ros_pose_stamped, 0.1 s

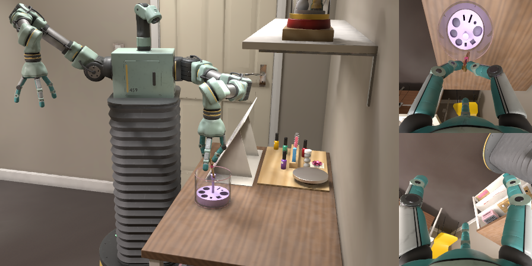R 354 -383 328, 0 0 -100, 0 100 0, 142, tips 0 -82 147, 71 41 147, -71 41 147. L 614 291 184, 0 0 -100, -31 95 0, 67, tips 0 10 146, 10 -8 148, -89 -51 135. Base. Camera 1986 242 730, -95 1 -31, 0 100 1
right_pose: {position: {x: 0.3543, y: -0.3830, z: 0.3282}, orientation: {x: 0.000, y: -1.000, z: -0.001, w: 0.001}}
right_gripper: {position: 0.1421}
right_thumb: {thumb_x: 0.0000, thumb_y: -0.0818, thumb_z: 0.1467}
right_index: {index_x: 0.0707, index_y: 0.0408, index_z: 0.1467}
right_middle: {middle_x: -0.0707, middle_y: 0.0408, middle_z: 0.1467}
left_pose: {position: {x: 0.6139, y: 0.2914, z: 0.1840}, orientation: {x: -0.155, y: 0.988, z: 0.000, w: 0.001}}
left_gripper: {position: 0.0671}
left_thumb: {thumb_x: 0.0000, thumb_y: 0.0101, thumb_z: 0.1458}
left_index: {index_x: 0.0096, index_y: -0.0076, index_z: 0.1481}
left_middle: {middle_x: -0.0886, middle_y: -0.0511, middle_z: 0.1353}
base: {forward: 0.0000, left: 0.0000, turn_left: 0.000}

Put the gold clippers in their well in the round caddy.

right_pose: {position: {x: 0.3545, y: -0.3827, z: 0.3282}, orientation: {x: 0.000, y: -1.000, z: -0.001, w: 0.000}}
left_pose: {position: {x: 0.6140, y: 0.2908, z: 0.1347}, orientation: {x: -0.146, y: 0.989, z: 0.000, w: 0.006}}
left_gripper: {position: 0.0525}
left_thumb: {thumb_x: 0.0000, thumb_y: 0.0016, thumb_z: 0.1419}
left_index: {index_x: 0.0009, index_y: 0.0044, index_z: 0.1416}
left_middle: {middle_x: -0.0882, middle_y: -0.0512, middle_z: 0.1351}
